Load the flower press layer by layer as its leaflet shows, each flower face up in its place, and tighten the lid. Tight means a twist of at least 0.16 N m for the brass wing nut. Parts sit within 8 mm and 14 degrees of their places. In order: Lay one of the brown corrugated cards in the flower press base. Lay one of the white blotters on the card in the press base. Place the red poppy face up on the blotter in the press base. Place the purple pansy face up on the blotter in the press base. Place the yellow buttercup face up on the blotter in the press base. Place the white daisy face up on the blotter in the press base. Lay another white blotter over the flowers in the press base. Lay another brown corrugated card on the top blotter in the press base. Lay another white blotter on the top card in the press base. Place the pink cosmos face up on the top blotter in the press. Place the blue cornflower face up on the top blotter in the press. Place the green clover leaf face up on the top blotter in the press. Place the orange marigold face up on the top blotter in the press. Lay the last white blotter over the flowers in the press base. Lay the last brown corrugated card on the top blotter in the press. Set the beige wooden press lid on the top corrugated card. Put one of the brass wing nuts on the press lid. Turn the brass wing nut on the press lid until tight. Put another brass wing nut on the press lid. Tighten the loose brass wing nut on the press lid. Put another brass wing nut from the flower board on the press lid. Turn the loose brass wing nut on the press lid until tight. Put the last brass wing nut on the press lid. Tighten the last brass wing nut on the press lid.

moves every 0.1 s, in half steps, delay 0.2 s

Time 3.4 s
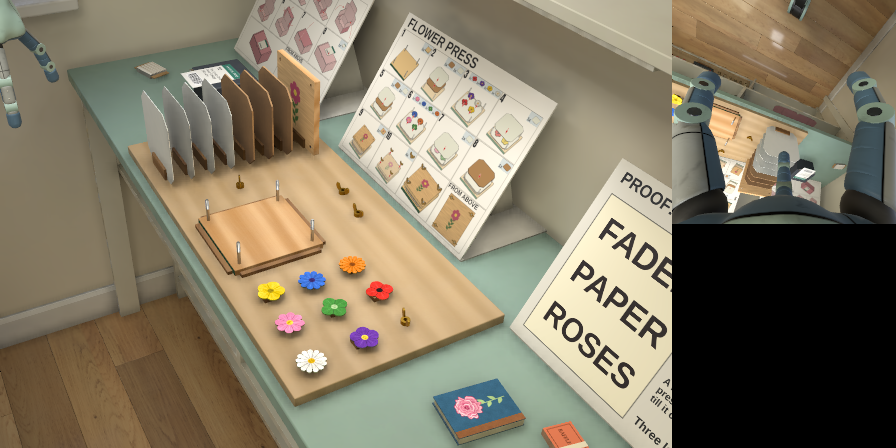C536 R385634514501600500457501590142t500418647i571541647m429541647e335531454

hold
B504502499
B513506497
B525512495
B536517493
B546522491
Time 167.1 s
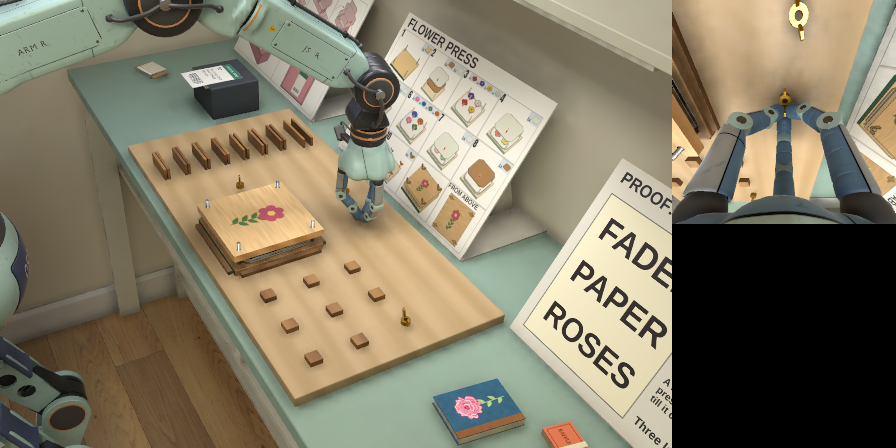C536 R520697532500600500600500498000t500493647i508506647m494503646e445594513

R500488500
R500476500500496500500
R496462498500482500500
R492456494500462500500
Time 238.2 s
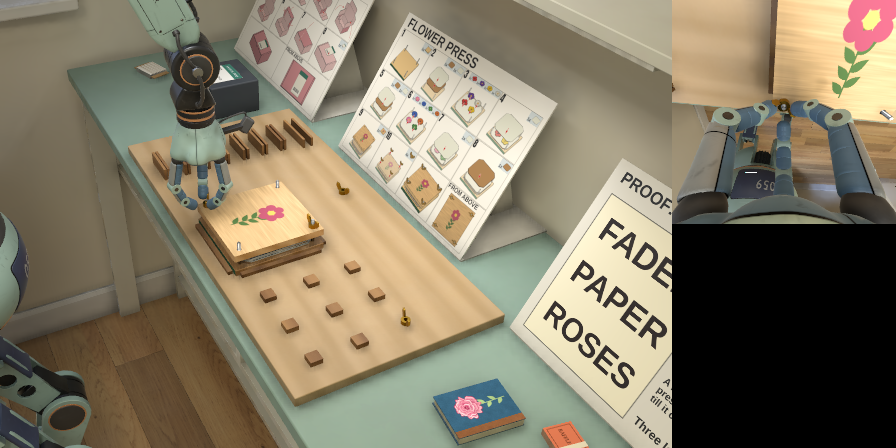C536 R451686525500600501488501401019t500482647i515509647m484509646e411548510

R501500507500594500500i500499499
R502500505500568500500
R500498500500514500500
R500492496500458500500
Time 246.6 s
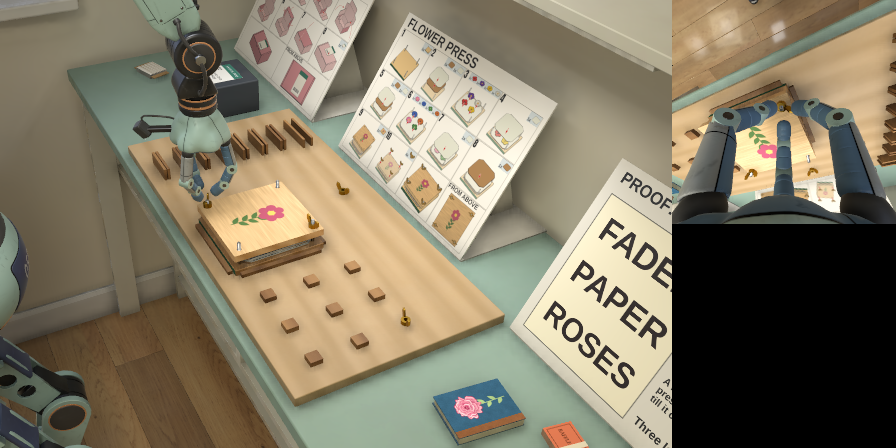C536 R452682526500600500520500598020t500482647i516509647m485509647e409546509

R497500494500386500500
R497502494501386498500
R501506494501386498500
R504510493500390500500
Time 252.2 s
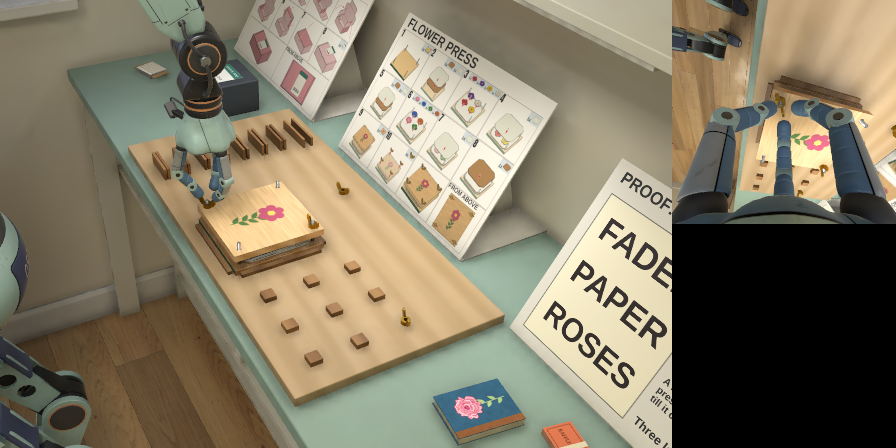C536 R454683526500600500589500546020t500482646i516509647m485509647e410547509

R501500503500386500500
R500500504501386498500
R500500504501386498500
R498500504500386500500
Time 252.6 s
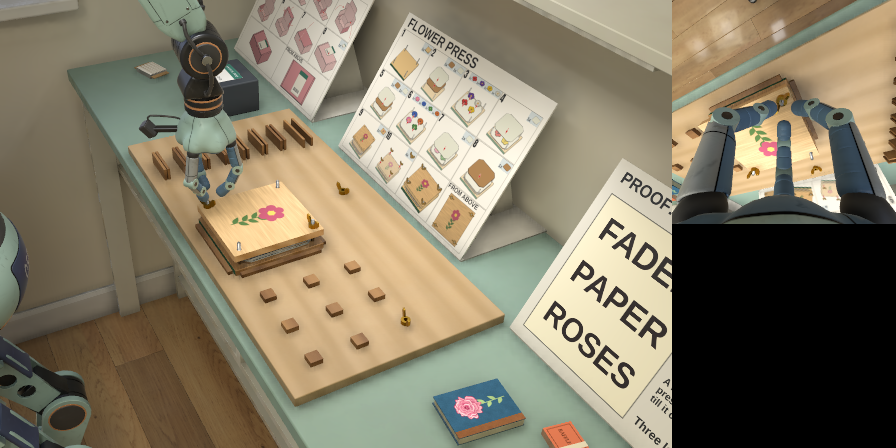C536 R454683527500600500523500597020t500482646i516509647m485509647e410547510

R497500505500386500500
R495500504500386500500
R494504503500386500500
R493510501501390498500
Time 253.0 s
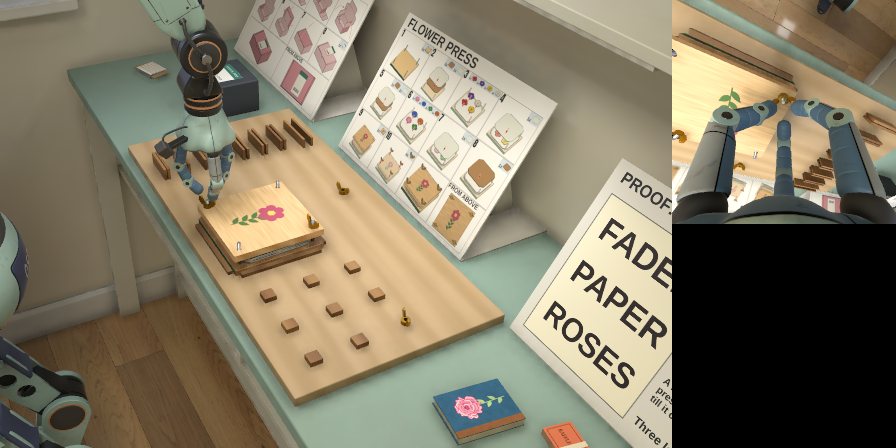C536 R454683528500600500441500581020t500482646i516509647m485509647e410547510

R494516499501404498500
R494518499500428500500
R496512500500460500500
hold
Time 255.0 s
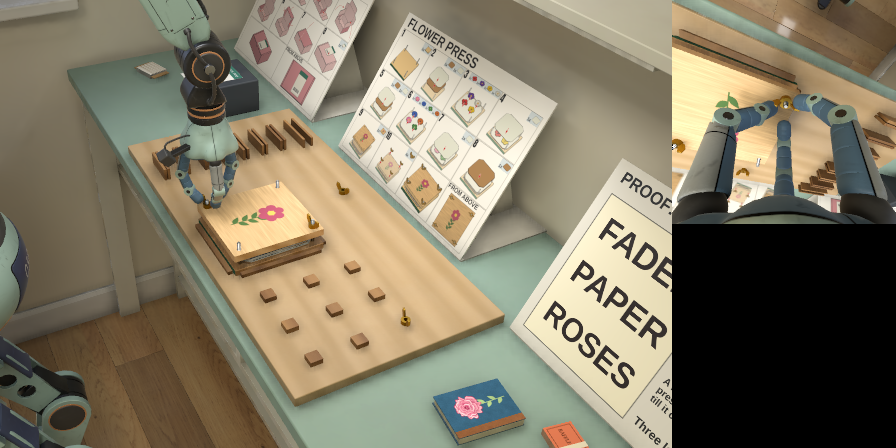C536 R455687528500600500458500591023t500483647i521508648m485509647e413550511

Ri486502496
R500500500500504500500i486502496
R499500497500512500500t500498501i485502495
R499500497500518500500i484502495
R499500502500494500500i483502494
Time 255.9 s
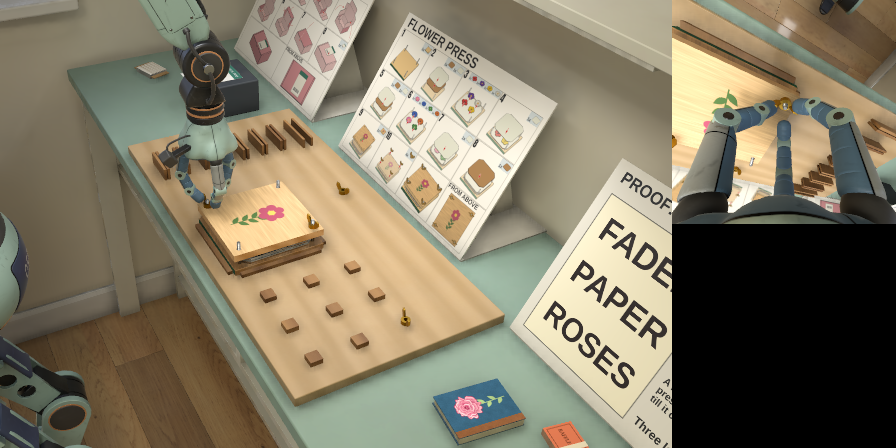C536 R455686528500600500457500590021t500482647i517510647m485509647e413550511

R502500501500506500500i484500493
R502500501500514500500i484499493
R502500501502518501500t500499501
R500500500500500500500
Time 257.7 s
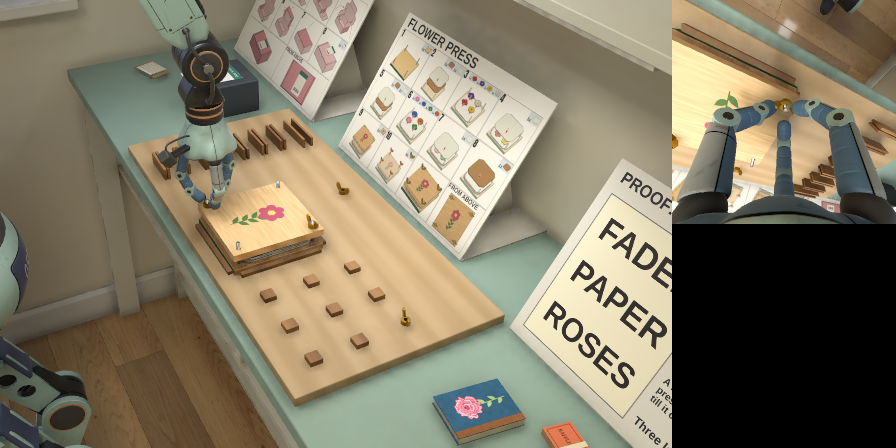C536 R454687528501600499454501589020t500481647i515510646m485509647e413550511

R498486504502442501500t500498500i488497493
R496476503500440500500t500499500i491497496m501499500
R501466503500452500500t500504500i503499501m504498500
R507464504500468500500i509501504
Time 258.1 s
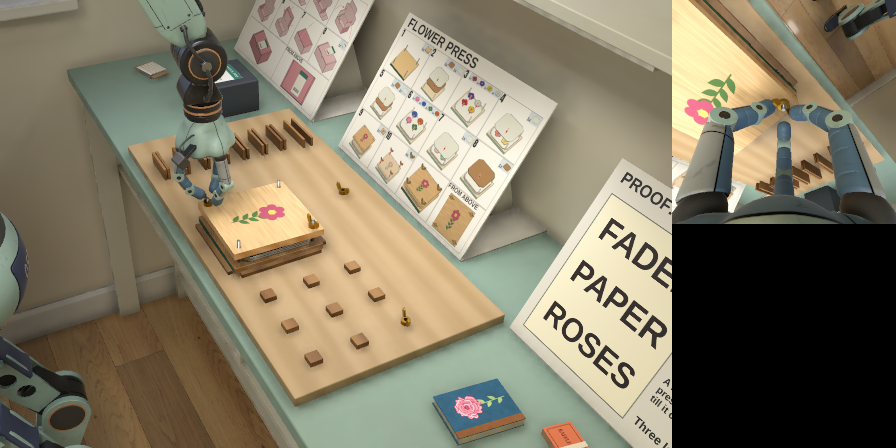C536 R454684528500600500423500564018t500479647i506509642m483510647e411548511

R527472510500504500500t500505500i511502505
R552484521500546500500t500502499i501498501m503498498
R574496528502578501500t500504498i493495498m507496496
R587502533500596500500t500501500i500499500m502499499
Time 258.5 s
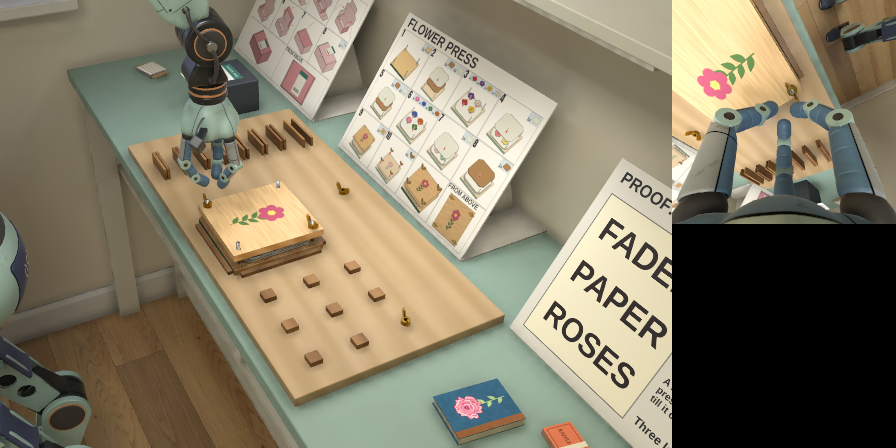C536 R460678531500600500425500566016t500484646i515509646m487508646e410547510

R593506534499604502500t500504499i498499499m504497499
R593506534500606500500t500504499i499499499m503498499
R593506534500606500500t500499500i499500500m499500500
R590504535500606500500t500497501i502501502m495503502
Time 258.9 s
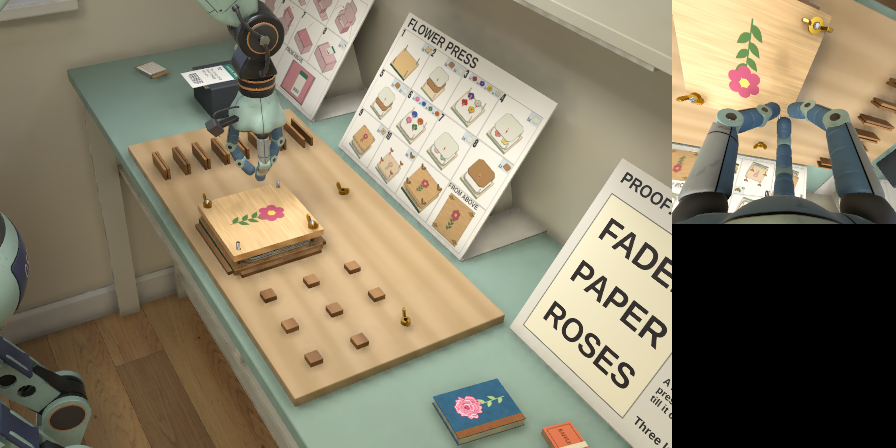C536 R479679538499600500492500600007t500488645i511506645m492505644e421557514

R590510535500606500500t500496502
R590520532500606500500
R586530530498606499500m499501501
R580538529499602497500
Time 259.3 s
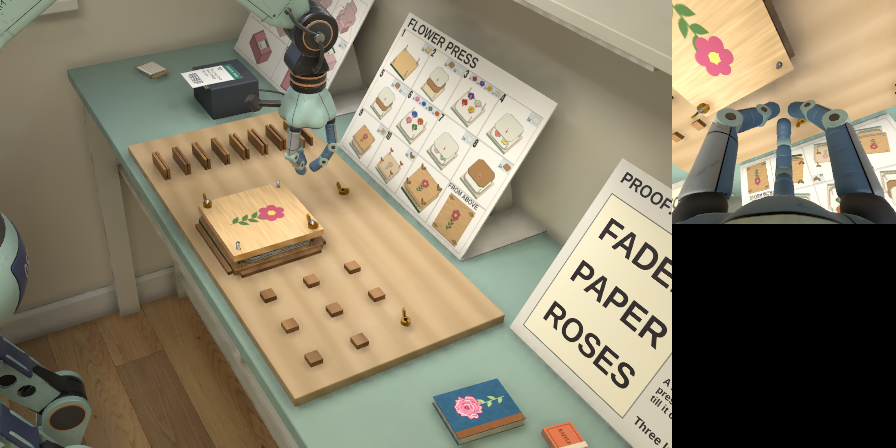C536 R499681545499600500566501575013t500485647i513507646m487507646e432572519

R562534524501582498500
R540524514501554498500
R520512509501528498500
R507504504501510498500
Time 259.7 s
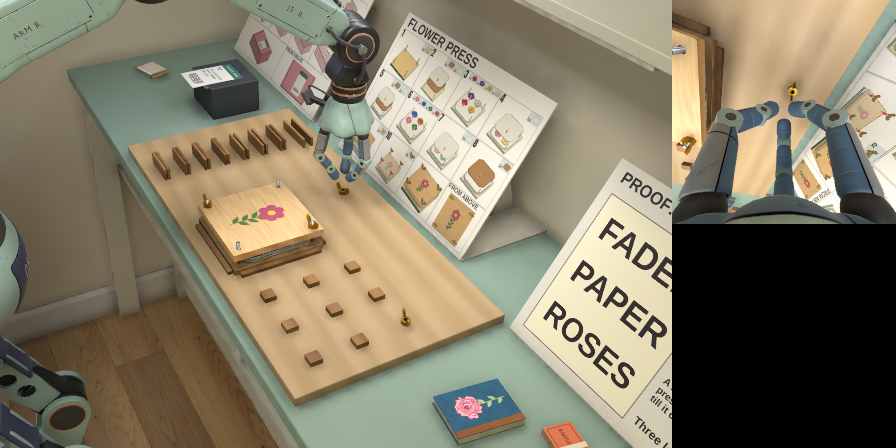C536 R513688550499600500597501524014t500485647i513507646m487508647e440588522

hold
hold
hold
hold
hold
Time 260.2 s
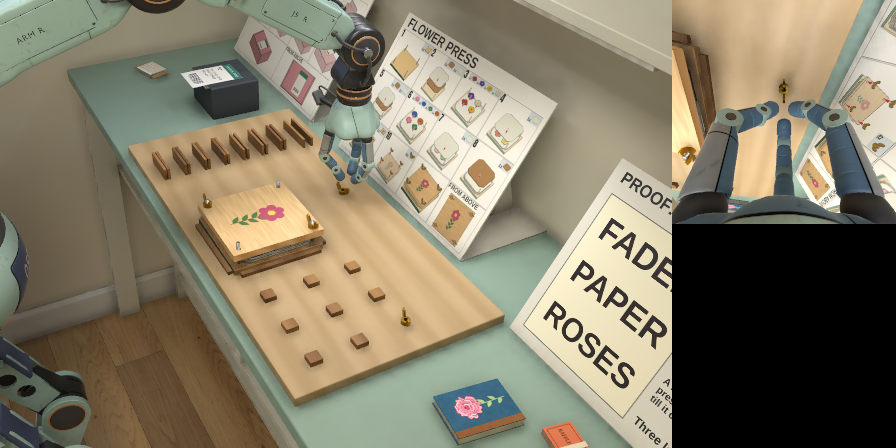C536 R514688550500600501598500520014t500485647i513507646m487508647e441589522

R500508500
R501518498
R501526498
R501530498
R501528498
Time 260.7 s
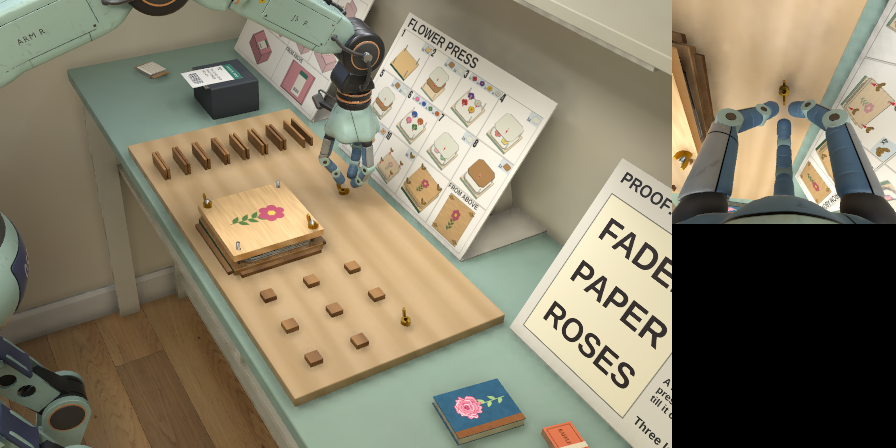C536 R514692550500600501598500520014t500485647i513507646m487508647e441591522

R501522498500502500500
R500514500
R500508500
R500504500
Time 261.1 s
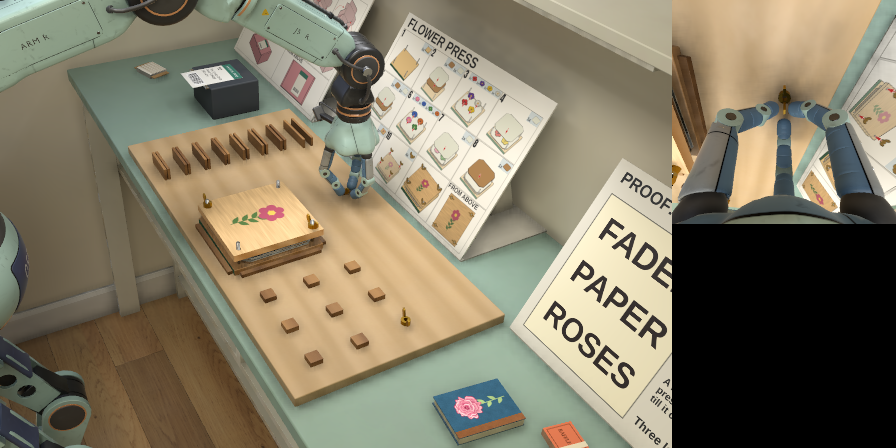C536 R514697550500600501598500519014t500485647i513507646m487508647e443594522

hold
Rt500505500i496498500m504497500
hold
Rt500505500i496498500m504497500
Rt500505500i496497500m505497500
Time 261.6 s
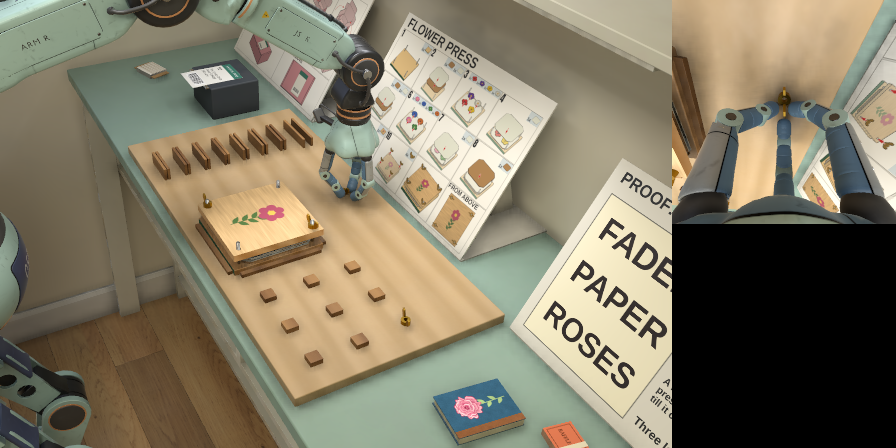C536 R514697550500600501598500519010t500487647i512507647m488507647e443594522

Rt500505500i496498500m505498500
Rt500502500i499500500m505498500
Rt500503498i496497498m503498498
Rt500506496i492494495m506496495
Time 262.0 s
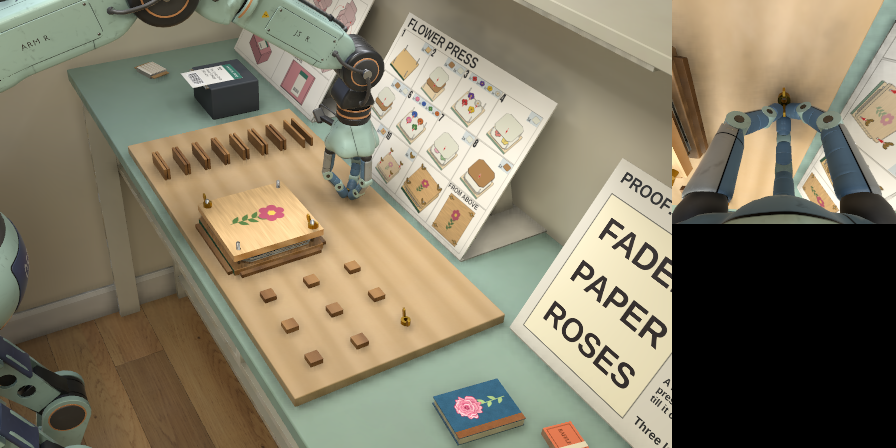C536 R514697550500600501598500519001t500491648i508505647m493504647e443594522

Rt500504497i494496496m504498496
Rm503499498
Ri496496497
Rm502499499
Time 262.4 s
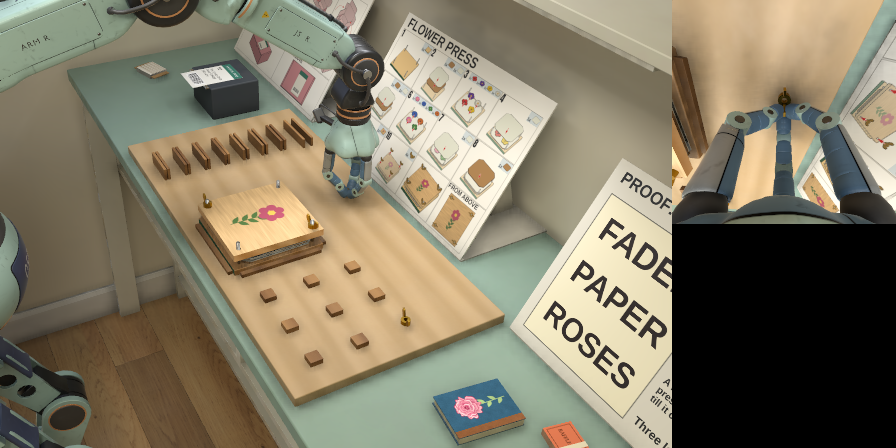C536 R514697550500600501598500519000t500492646i507505647m495503646e443594522

hold
R500498500
R500490500
R500478500500496500500
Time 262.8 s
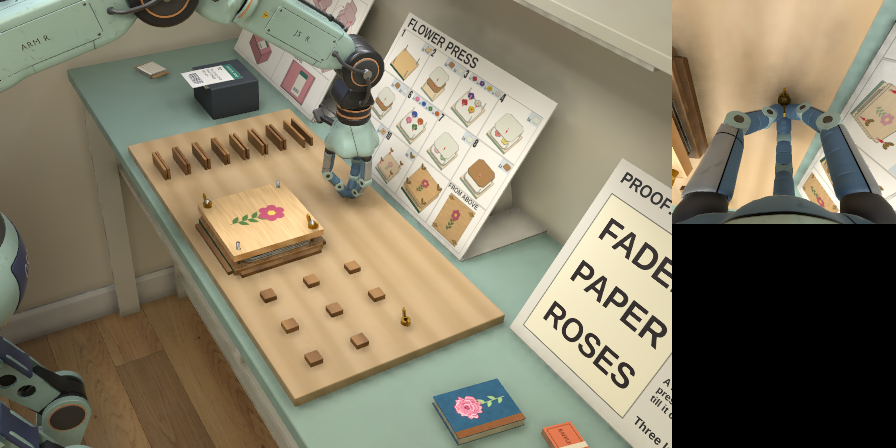C536 R514697550500600501598500519000t500492646i508505646m494503646e443594522

R494464499500484500500
R488456498500466500500
R479460498498438499500
R468468496498412499500
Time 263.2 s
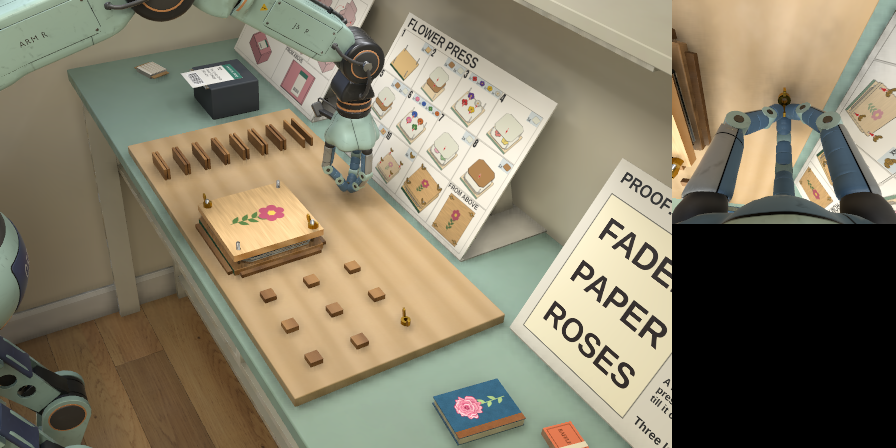C536 R513691550500600500596500527000t500492646i508505646m494503646e441588522

R463470496499400502500t500504498i495495497m502500499
R462472495499396502500t500505498i495494496m503499499
R462474495499396502500i494494496m504499498
R462474495499396502500
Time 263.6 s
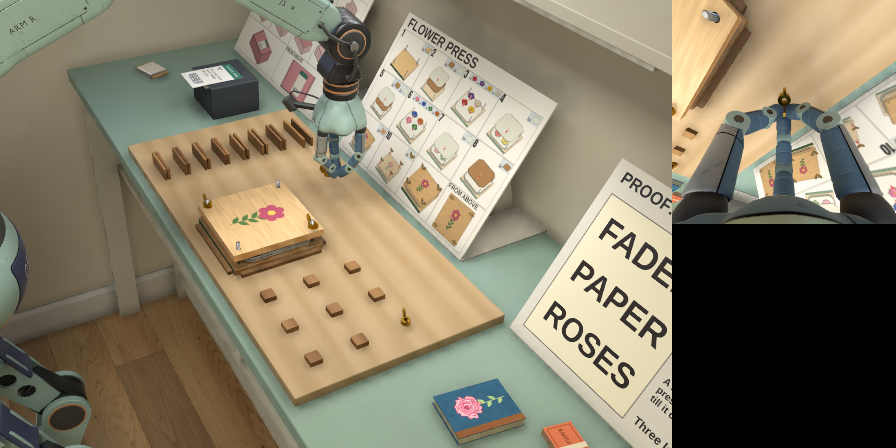C536 R506684549500600499559501581000t500492646i508505646m494503646e435578521

R462478495499394502500
R459482496499394502500t500506497
R455486494499394502500
R454488493499392502500
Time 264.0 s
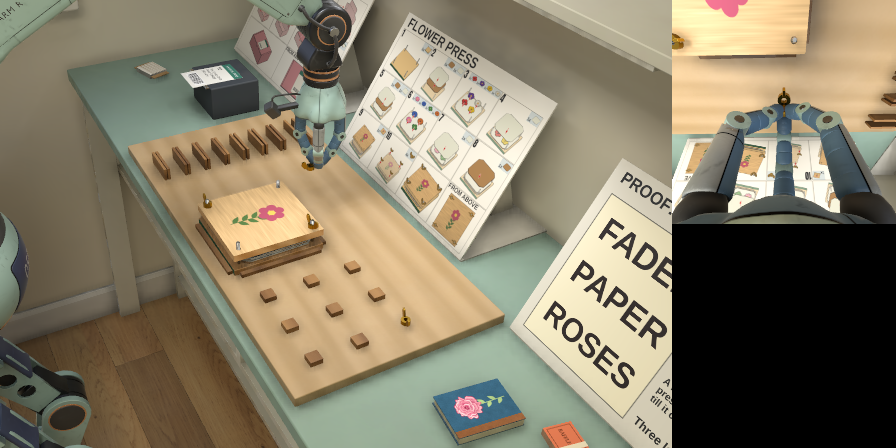C536 R498679548500600498484502599000t500492646i508504646m495503646e430569520

R454490493498392504500
R455492494498394504500
R457492495498400504500
R460492494498410504500
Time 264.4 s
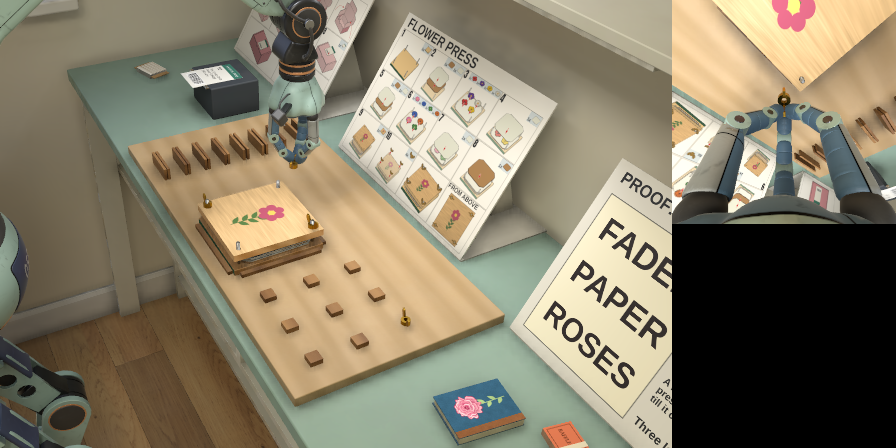C536 R488676547500600497417502556000t500492646i508505646m495503646e424562519

R471496496499434502500
R485498499501462503500
R494498499499484502500t500505498m502499499
R500500500500496500500t500504498i495495497m501499500
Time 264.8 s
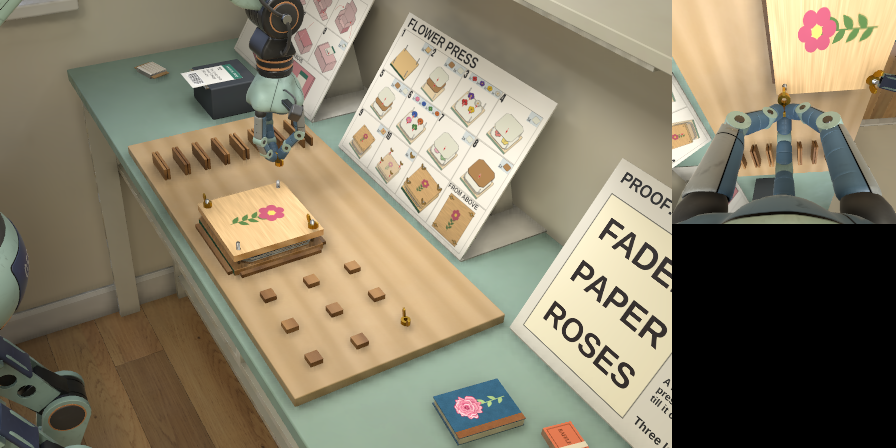C536 R480675546500600496400500502000t500492646i508505646m495503646e420558519

hold
R500500500m501499499
hold
hold
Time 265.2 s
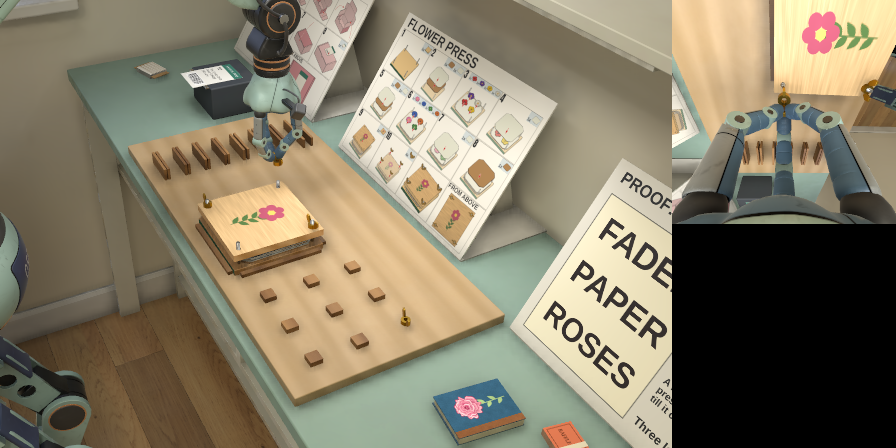C536 R480675546500600496400500497000t500492647i508505647m494503646e420558518

hold
R500506500
R500516500503502499500
R500526500503504499500
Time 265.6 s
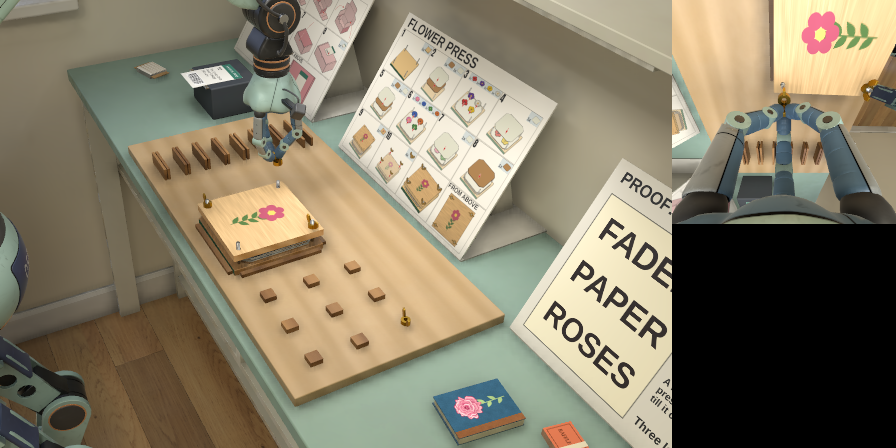C536 R480675546500600496400500498000t500492647i508505647m494503646e420558519

R501532498503504499500
R501526498503504499500
R501518498503504499500
R500510500
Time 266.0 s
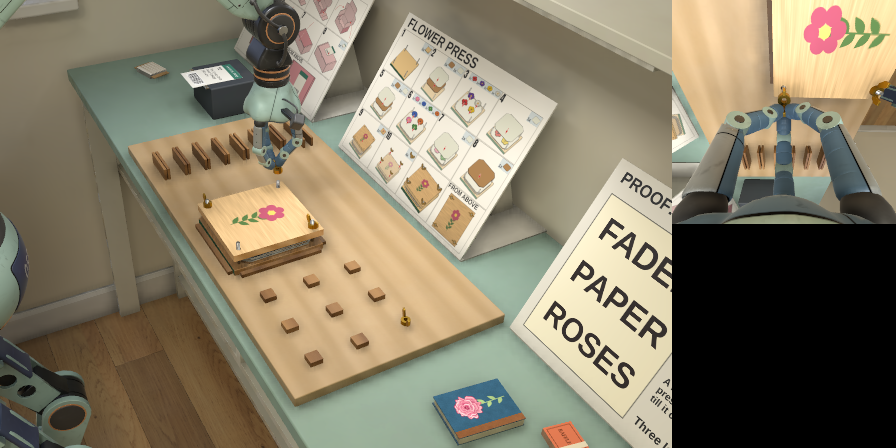C536 R480681546500600498400500500000t500492647i508505647m494503646e422560519

R502506501
R499502502
hold
R498500499
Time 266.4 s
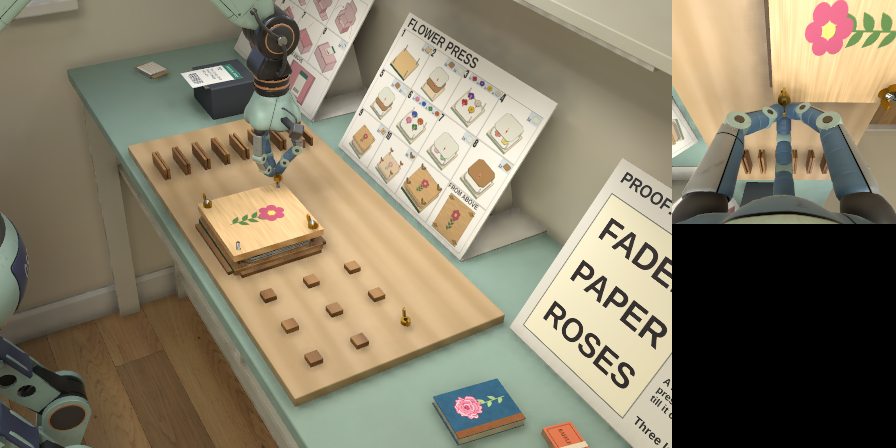C536 R480683546501600499400501501000t500492647i508505647m494503646e423561519

R499502497
R501502498
R503502499
hold
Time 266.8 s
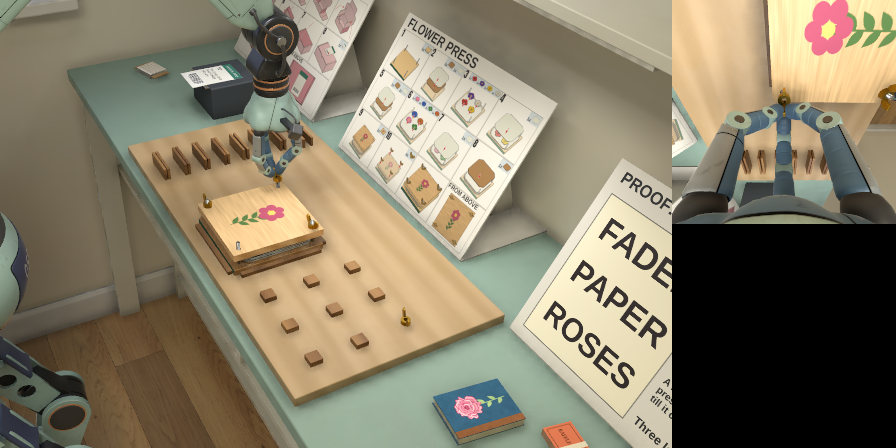C536 R480683545501600499400501501000t500492647i508505647m494503646e423561519

R502502501
R499502502
hold
R497502501
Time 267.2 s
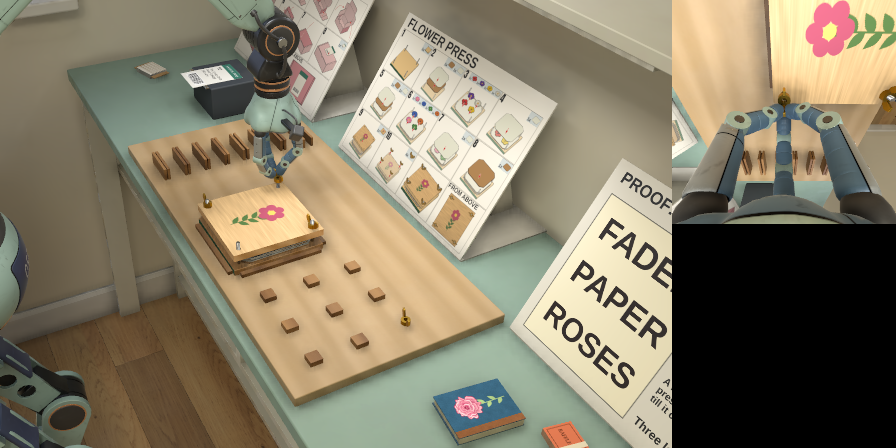C536 R480684546501600499400501501000t500492647i508505647m494503646e423561519

R498502499
hold
R501502498
hold
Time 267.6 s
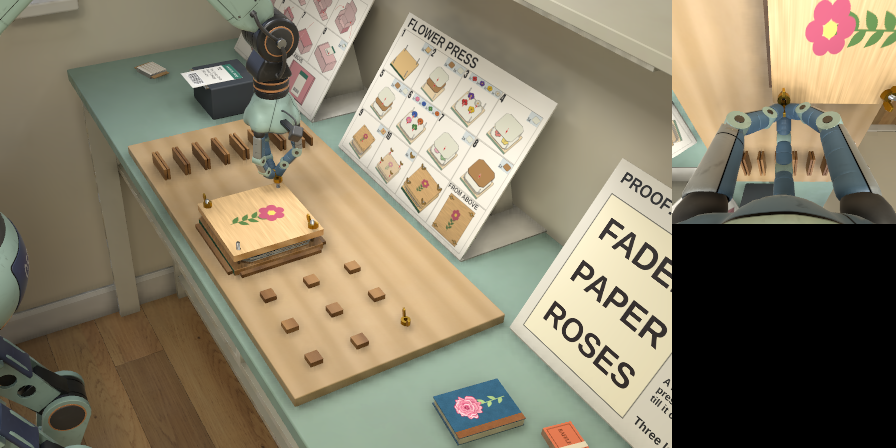C536 R480684546501600499400501501000t500492647i508505647m494503646e423561519

R502500501
hold
hold
R498508499499500502500
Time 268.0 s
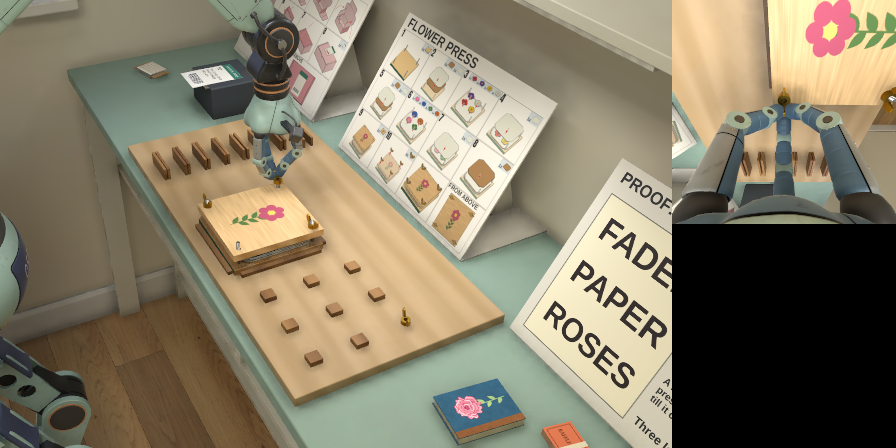C536 R480684546501600499400501501000t500492647i508505647m494503646e423562519

R498514499496504503500
R504510502497526501500
R507502504498554499500
R512502502500584500500i494496497m504497498
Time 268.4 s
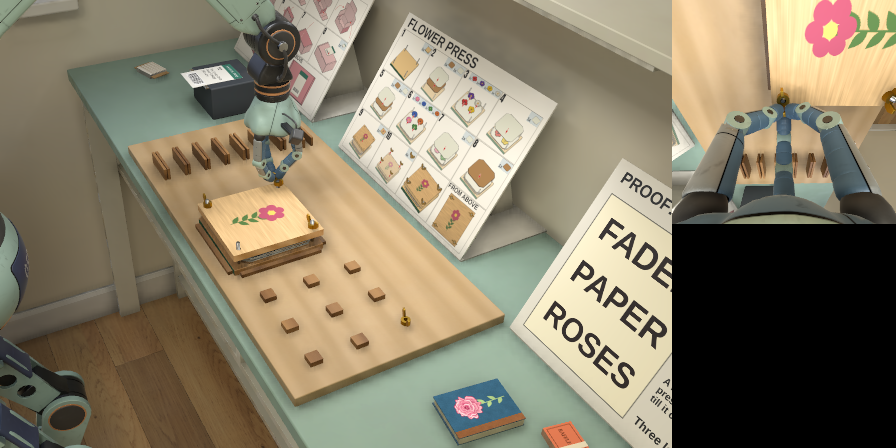C536 R480686546500600498400500505000t500492646i508505646m494504646e424563520

R516502500499604502500t500505498i493495496m505496497
R517502498499610502500t500505497i493495495m506496496
R517502493499614502500
R515502490500614500500m505496497
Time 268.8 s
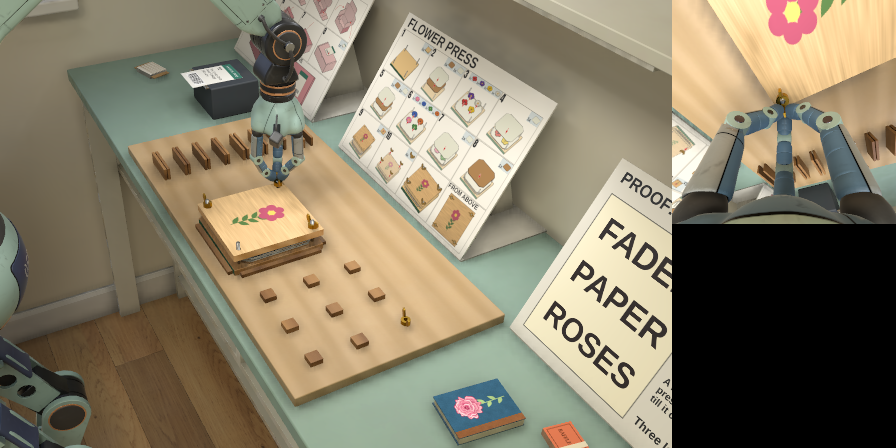C536 R483686546498600498424500565000t500492646i508505647m494504646e426565520

R511502488498614499500
R508502484497612501500
R505502482499612502500
R500502482499612502500
